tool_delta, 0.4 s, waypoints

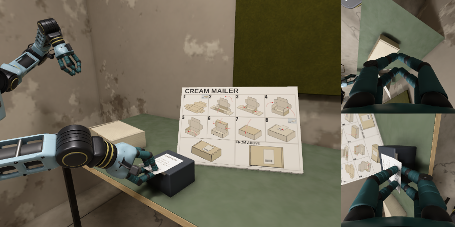R -75 289 500, 58 58 57, -42 81 -41, 0, tips 18 -7 132, 19 9 132, -19 8 132, -19 -7 132. L -472 31 996, 36 93 7, 20 -16 97, 0, tips 18 6 130, 19 -7 130, -19 -5 131, -19 8 130. Base. Camera 374, -1 26 97, 100 4 0

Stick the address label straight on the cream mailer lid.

R500500501500500500500t500515492i500481490m500482490r500517490 L500500500500500501500t500499500i500504498m500504499r500496499 B500500500
